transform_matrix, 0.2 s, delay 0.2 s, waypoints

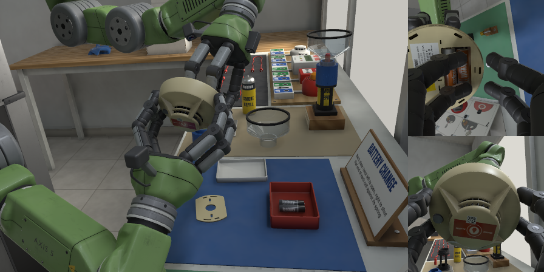R 538 -102 281, 4 83 56, 100 -6 2, 84, tips 20 -51 147, 18 49 146, -18 50 146, -18 -52 146. L 542 -57 266, -18 -64 -74, 7 75 -66, 19, tips 18 18 146, 18 -17 146, -18 -12 144, -18 18 146. Base. Camera 747 -548 465, -36 83 -43, 93 36 -9
right matrix: -0.046 0.998 0.036 0.538 -0.561 -0.055 0.826 -0.102 0.826 0.018 0.563 0.281; gripper: 0.084; thumb: 0.020 -0.051 0.147; index: 0.018 0.049 0.146; middle: -0.018 0.050 0.146; ring: -0.018 -0.052 0.146
left matrix: -0.980 0.068 -0.185 0.542 0.173 0.746 -0.643 -0.057 0.094 -0.662 -0.744 0.266; gripper: 0.019; thumb: 0.018 0.018 0.146; index: 0.018 -0.017 0.146; middle: -0.018 -0.012 0.144; ring: -0.018 0.018 0.146
base: 0.000 0.000 0.000

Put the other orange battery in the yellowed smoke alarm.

right matrix: -0.053 0.998 0.029 0.539 -0.567 -0.054 0.822 -0.101 0.822 0.027 0.569 0.283; gripper: 0.069; thumb: 0.018 -0.015 0.142; index: 0.016 -0.001 0.132; middle: -0.020 -0.002 0.133; ring: -0.020 0.005 0.133
left matrix: -0.980 0.068 -0.187 0.539 0.175 0.745 -0.643 -0.063 0.096 -0.663 -0.742 0.262; gripper: 0.018; thumb: 0.018 0.018 0.147; index: 0.018 -0.017 0.147; middle: -0.018 -0.021 0.148; ring: -0.018 0.017 0.146
base: 0.000 -0.001 0.000
